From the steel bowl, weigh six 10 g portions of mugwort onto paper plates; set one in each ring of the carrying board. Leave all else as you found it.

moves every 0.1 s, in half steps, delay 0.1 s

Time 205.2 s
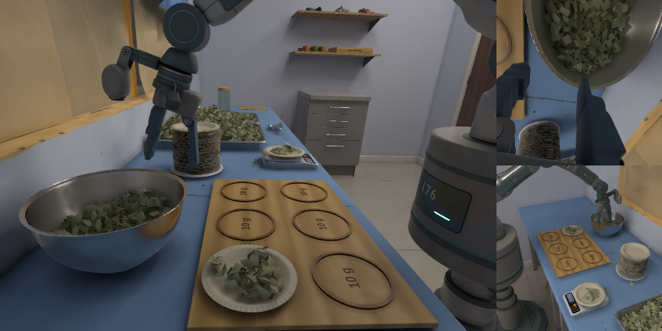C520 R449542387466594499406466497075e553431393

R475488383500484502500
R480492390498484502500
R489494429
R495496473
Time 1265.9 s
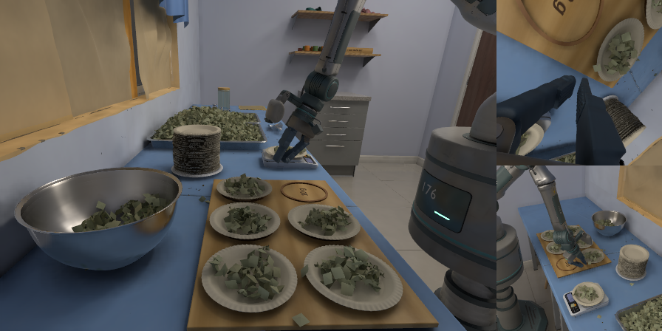C520 R523564456454587485419452467009e580419443

R480506490497466503503
R482506491497466501503
R482506490498464499492
R482506491498462499500
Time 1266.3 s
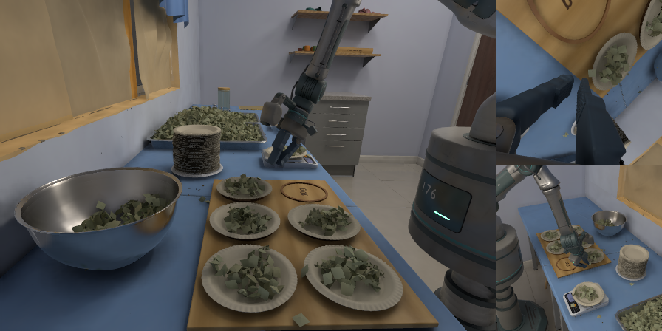C520 R519566455458587473429450451007e578424447

R484508491501462498500
R484508492503462497500
R487508490503464494500
R490516493502476496500
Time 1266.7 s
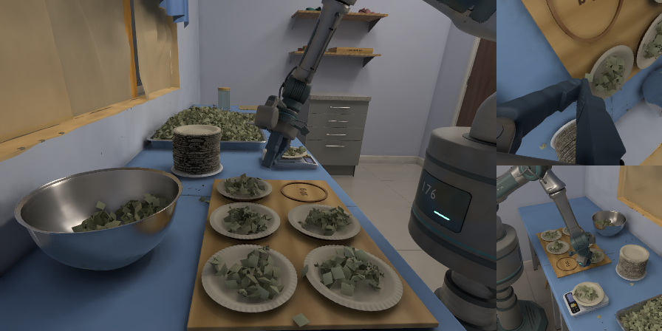C520 R515568453469588464444452433000e574429448

R495528494502490499500
R500534493
R499532496
R500520497
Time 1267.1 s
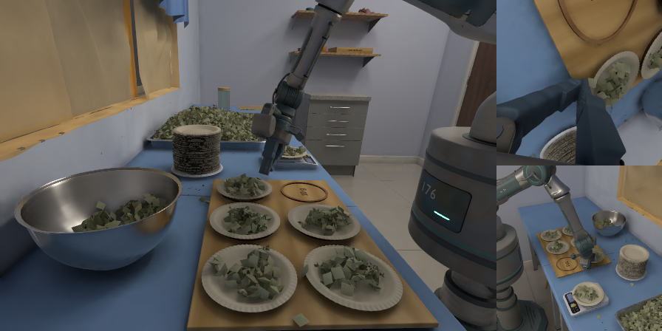C520 R514574452473588462448453428000e570434448

hold
hold
hold
R496496491
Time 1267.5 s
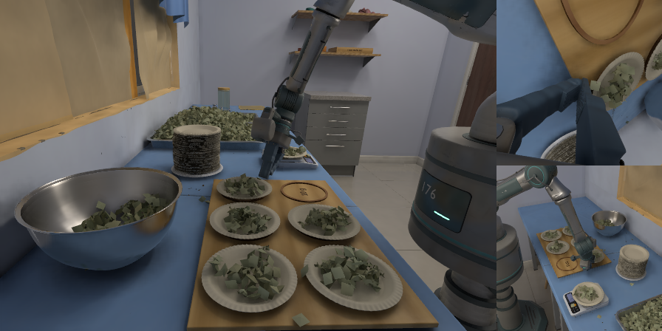C520 R514576452473588462448453429000e569436449

R491496484
R491494482
R494494485
R494492489
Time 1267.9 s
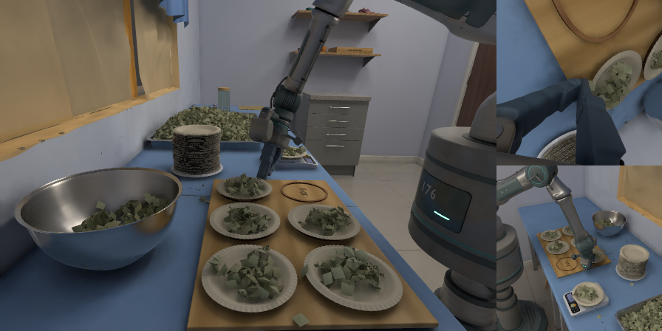C520 R512576450473588462448453429000e568436447

R496492491
R499492496
hold
hold
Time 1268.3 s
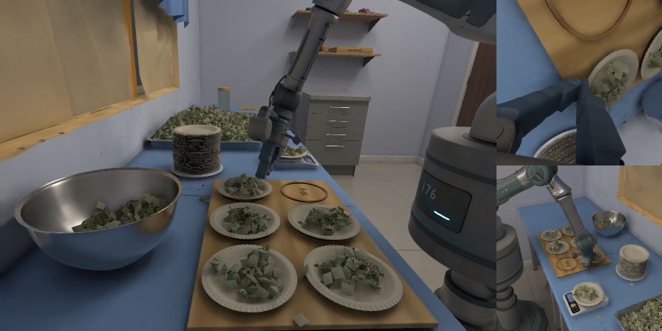C520 R511575448473588462448453428000e568435446

hold
hold
hold
R500494497
R500490497
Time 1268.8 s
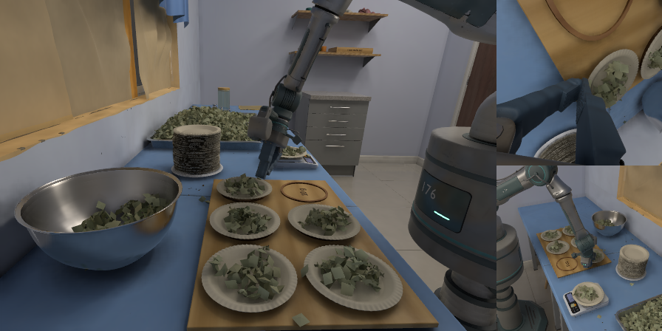C520 R511575449472588462448453429000e568435446

R499488496
R501490494
R497492490
R493494488
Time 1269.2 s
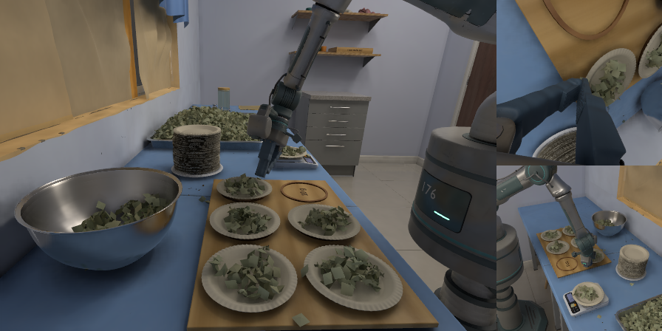C520 R511574448473588462448453429000e568434446

R491496484
R491498484
hold
hold
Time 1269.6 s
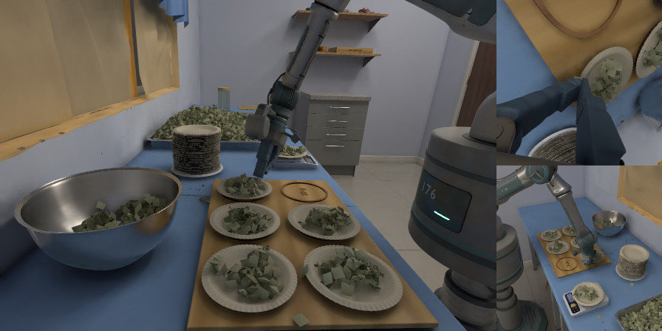C520 R509573446473588462448453429000e567434444

hold
R500486500509500508500
R498478501519502516500
R500470503525500517500
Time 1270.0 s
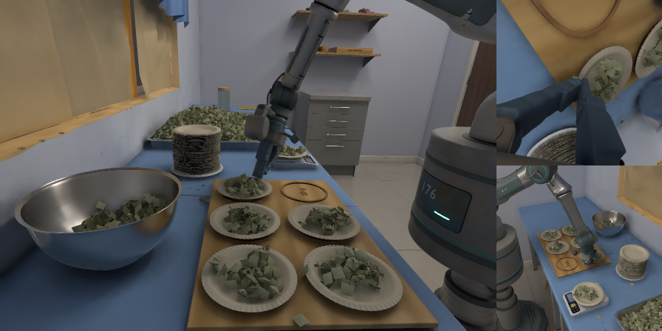C520 R509573445471588463449453428000e567433443

R500472503528500514500
R493474500530496510500
R488476494530494508500
R479484491531490505500
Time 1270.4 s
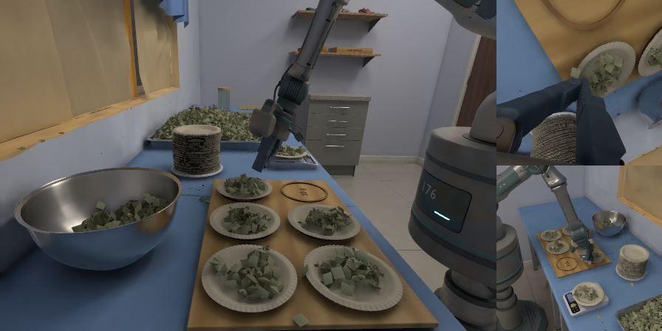C520 R508568446462590480454462420000e570425437

R471492486531488503500
R466498484532488501500
R466498481530488499500
R468498479529486496500
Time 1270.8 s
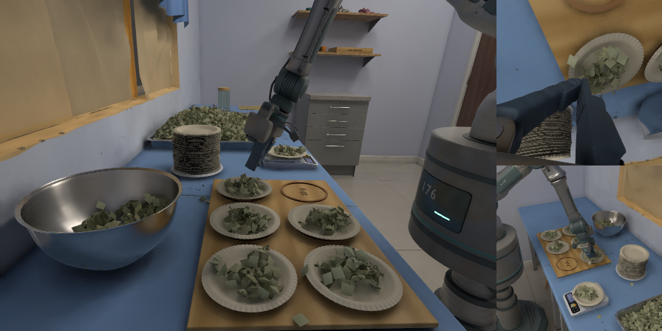C520 R502566444460592496461479410000e567422428

R468496480529486495510
R469498479528486494506
R469498480525488493508
R467498477523488488500
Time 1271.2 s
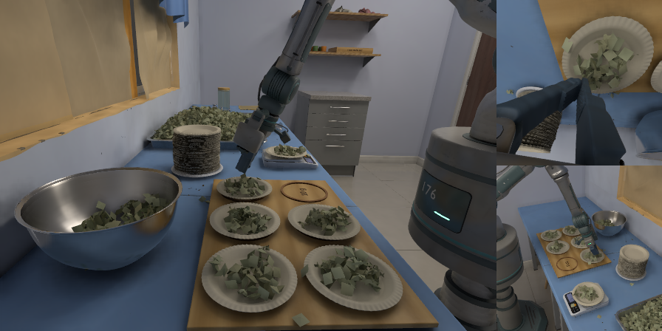C520 R495566440463592511470499405006e563423420

R470498475521490486508
R470498472516490483500
R471498472513490483500
R473498475509490484500
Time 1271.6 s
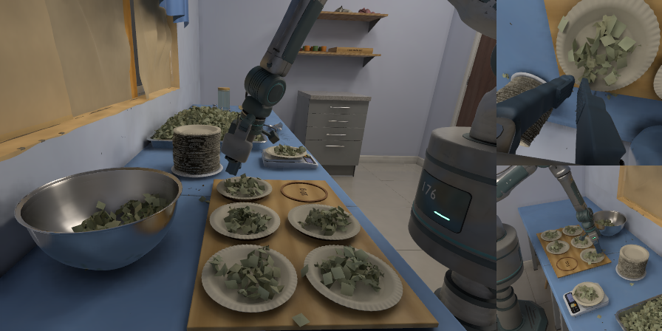C520 R488566436470593522477515404010e558426412

R473500472508490485505
R472498472504490483500
R472498469500492482503
R473498470494492482500
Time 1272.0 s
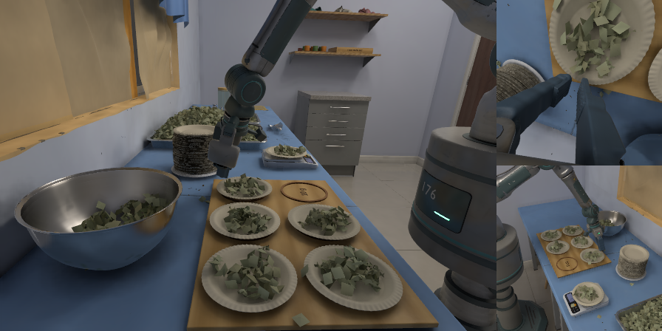C520 R482567431479594525486523404015e554431406

R473500468491492485503
R474500468487490485500
R474500466483490485505
R474500465477488487500
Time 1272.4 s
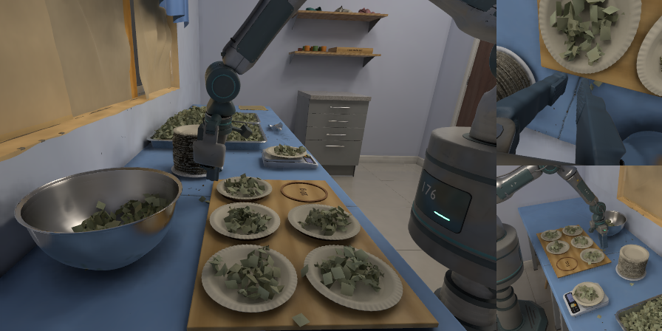C520 R477567425489598519494519402021e550436405

R475502467474488489500
R480506470470488490500
R484514474468488492500
R491518480464488493500
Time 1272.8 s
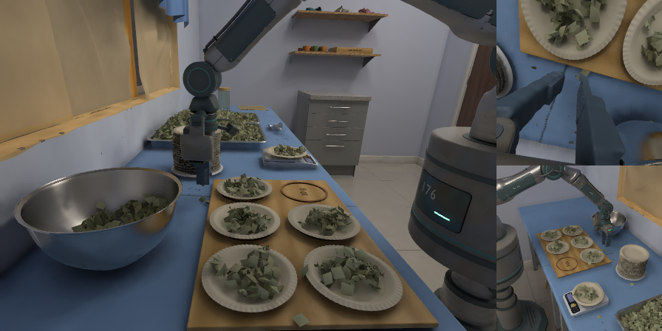C520 R471568418497600502503502400026e547444407

R497520486464488494500
R500512494474492496500
hold
hold
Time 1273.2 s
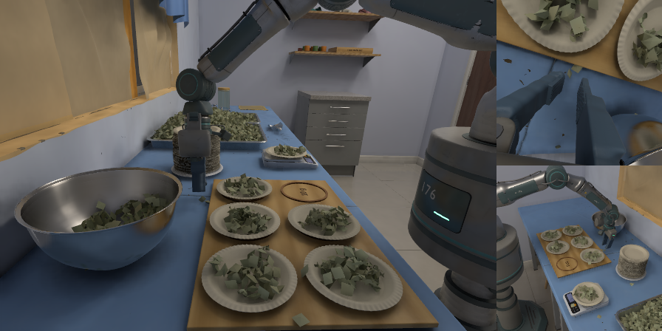C520 R470572415503598480510480403026e544453413

hold
R502498498
hold
R504500498
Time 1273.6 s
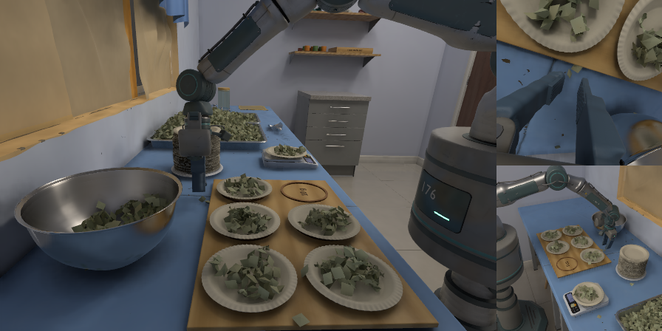C520 R470572415503598479510479403026e544453414

hold
hold
hold
R502518500508496501494
R504536502514492501500
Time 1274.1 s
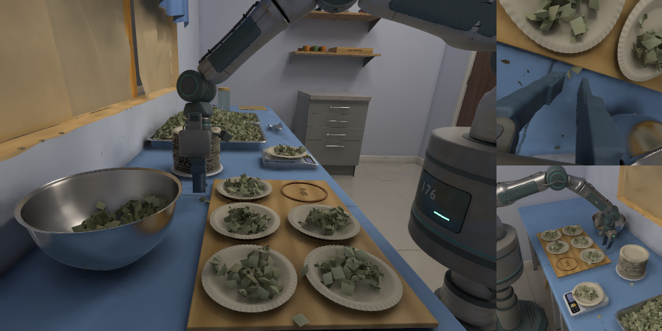C520 R470572415503598480510479403026e544453414

R504544500512494501500
R502532500
R502516502492500501495
R501502504482500500490
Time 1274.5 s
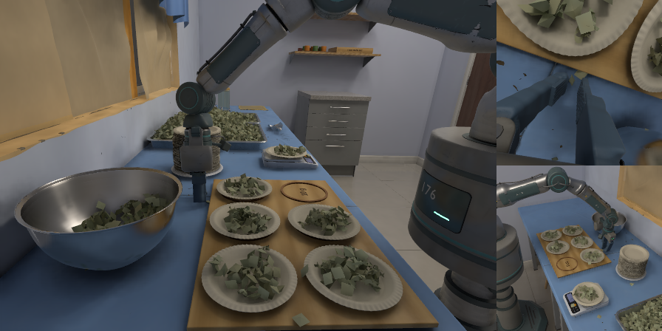C520 R470580415503599486514486402020e543457412

R501496506474500498500
R501496504470500496500
R501498504470500496500
R501498504474500496496
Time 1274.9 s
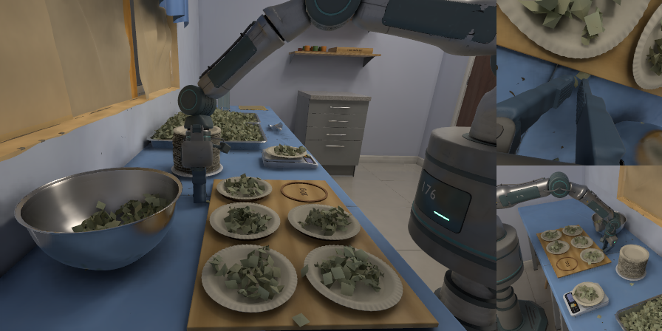C520 R470580417504596471514471405010e543463418

R502498502476500497500
R502496498480500499500
R502498498488500498500
hold
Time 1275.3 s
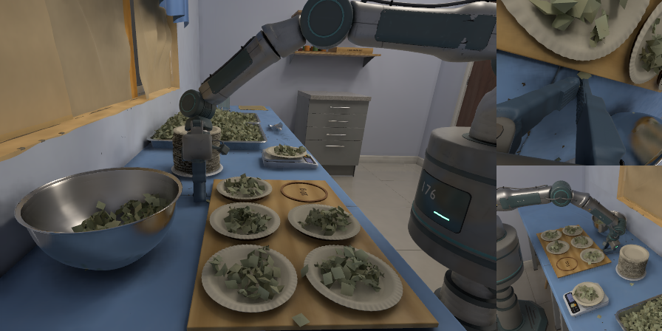C520 R470581417507589456513455412002e543472424

hold
R504496499
R504486499
R502472498
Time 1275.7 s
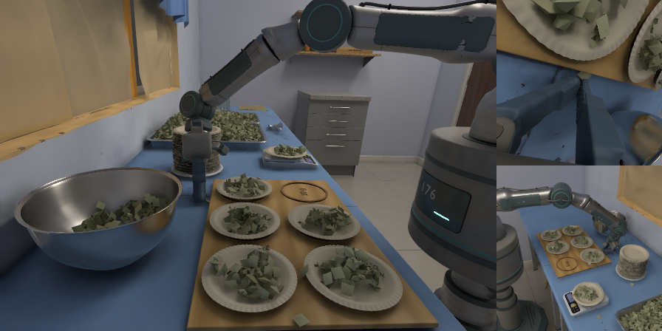C520 R470581417508589454512454412002e543473424

R500450498
R502440498
R502454498
R504480499498500500500
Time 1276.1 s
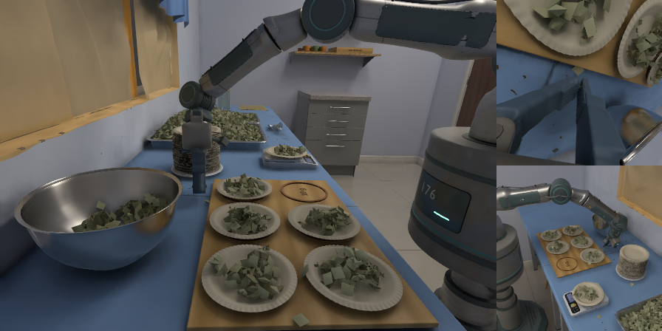C520 R470573417507589454512454412002e544466424

hold
hold
hold
hold
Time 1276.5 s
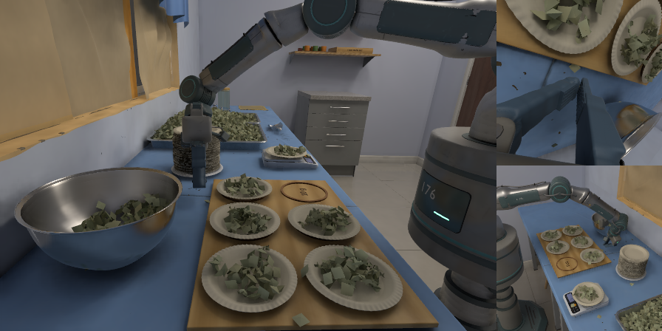C520 R470571417507588453512453413002e544465424

hold
R503496496
hold
hold
R502496498
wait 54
R504486501502502500500
R504472503
